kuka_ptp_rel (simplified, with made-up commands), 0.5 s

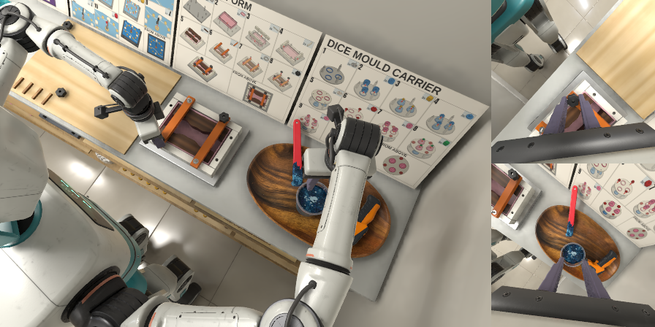R joints 129 47 -126 77 -65 91 -17, 515 -363 212, 0 0 -100, 63 -78 0, 45. L joints 94 28 -92 114 94 -89 -123, 376 74 82, 0 0 -100, 48 88 0, 29. Torso joints 382. Base. Camera 239 -361 962, 25 21 -94, 64 -77 0

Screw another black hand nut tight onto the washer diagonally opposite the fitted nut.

R: PTP_REL {A1 -0.04, A2 0.01, A3 -0.01, A4 0.03, A5 -0.02, A6 -0.06, A7 0.01}
L: PTP_REL {A1 -0.18, A2 0.01, A3 0.07, A4 0.01, A5 -0.15, A6 -0.04, A7 -22.96}
L: GRIP(43.6)
